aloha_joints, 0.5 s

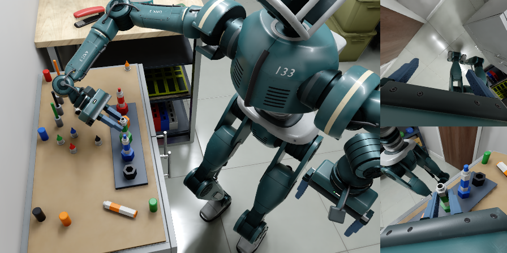R joints 78 67 -100 80 -33 89 -114, 383 -298 105, -38 78 -50, 90 44 0, 22. L joints -2 110 23 130 -62 92 -135, 298 320 276, 0 0 -100, 0 -100 0, 110. Torso joints 376. Base. Camera 751 322 939, -48 -43 -77, -70 71 4
[-0.037, 1.921, 0.401, 2.262, -1.074, 1.609, -2.363, 1.00, 1.367, 1.167, -1.750, 1.395, -0.579, 1.559, -1.998, 0.20, 0.376, 0.000, 0.000, 0.000]

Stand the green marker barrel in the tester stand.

[-0.038, 1.922, 0.402, 2.261, -1.073, 1.607, -2.363, 1.00, 1.348, 1.154, -1.752, 1.378, -0.584, 1.552, -2.014, 0.00, 0.376, 0.000, 0.000, 0.000]
